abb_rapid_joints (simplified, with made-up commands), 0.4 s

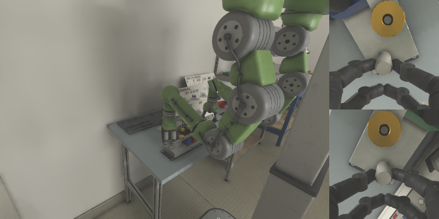R joints -6 -20 26 106 122 145 96, 372 -170 69, 0 0 -100, 85 52 0, 15, tips 18 -16 146, 18 16 146, -18 6 142, -18 -5 142. L joints -5 -26 35 100 125 141 103, 370 172 70, 0 0 -100, -89 46 0, 16, tips 19 15 146, 18 -17 146, -18 -6 142, -18 5 142. Torso joints 778. Base. Camera -143 639 551, 70 -59 -40, -63 -77 4
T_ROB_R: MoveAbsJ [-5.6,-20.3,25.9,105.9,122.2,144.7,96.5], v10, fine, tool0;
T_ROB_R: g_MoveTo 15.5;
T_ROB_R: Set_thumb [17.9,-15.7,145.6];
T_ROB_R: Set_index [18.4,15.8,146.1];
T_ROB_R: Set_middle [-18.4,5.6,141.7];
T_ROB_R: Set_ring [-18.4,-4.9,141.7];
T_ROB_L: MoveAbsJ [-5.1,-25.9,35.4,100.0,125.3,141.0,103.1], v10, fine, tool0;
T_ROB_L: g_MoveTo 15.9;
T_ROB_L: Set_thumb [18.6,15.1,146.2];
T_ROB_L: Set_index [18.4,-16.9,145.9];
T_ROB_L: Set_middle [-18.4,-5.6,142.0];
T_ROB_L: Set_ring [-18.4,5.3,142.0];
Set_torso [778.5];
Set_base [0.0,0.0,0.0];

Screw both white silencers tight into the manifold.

T_ROB_R: MoveAbsJ [-5.4,-18.2,17.5,113.8,119.6,148.4,146.5], v100, fine, tool0;
T_ROB_R: g_MoveTo 1.0;
T_ROB_R: Set_thumb [18.1,3.1,136.6];
T_ROB_R: Set_index [18.4,-12.3,131.1];
T_ROB_R: Set_middle [-18.4,-10.6,132.8];
T_ROB_R: Set_ring [-18.4,12.0,132.6];
T_ROB_L: MoveAbsJ [-7.5,-28.0,42.5,93.4,127.9,137.3,55.1], v80, fine, tool0;
T_ROB_L: g_MoveTo 1.0;
T_ROB_L: Set_thumb [18.6,0.2,140.3];
T_ROB_L: Set_index [18.4,3.2,137.9];
T_ROB_L: Set_middle [-18.4,3.3,138.5];
T_ROB_L: Set_ring [-18.4,-2.6,138.5];
